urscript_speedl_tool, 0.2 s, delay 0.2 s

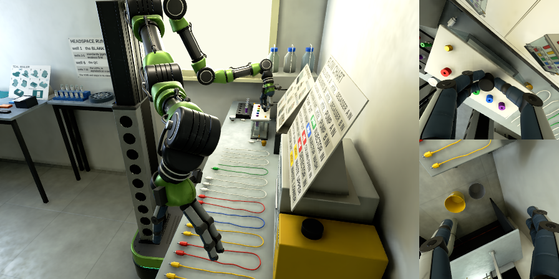R -66 434 381, 13 95 -29, 86 -26 -45, 126, tips 0 -75 146, 12 74 147, -12 74 147. L 316 596 1506, -5 100 7, 31 8 -95, 15, tips 0 15 143, 12 -16 145, -12 -20 146. Base. Camera 757, -2 47 88, 100 3 0

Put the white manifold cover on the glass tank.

speedl(in_tool([0.000, 0.000, 0.000, 0.00, 0.00, 0.00]), a=5) # right
rq_move(0) # right
set_thumb([0.000, 0.000, 0.000]) # right
set_index([0.000, 0.000, 0.000]) # right
set_middle([0.000, 0.000, 0.000]) # right
speedl(in_tool([0.012, 0.000, 0.024, 0.00, -0.10, 0.01]), a=5) # left
rq_move(254) # left
set_thumb([0.000, 0.000, 0.000]) # left
set_index([0.000, 0.000, 0.000]) # left
set_middle([0.000, 0.000, 0.000]) # left
set_base([0.000, 0.000, 0.00])
